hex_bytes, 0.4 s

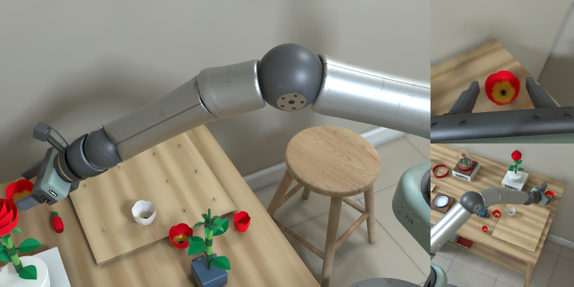R -369 813 708, -82 57 3, 4 0 100, 76. Base. Camera 849, 1 69 72, 100 -1 0

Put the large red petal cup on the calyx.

7FB7FC80B800800800917800800800
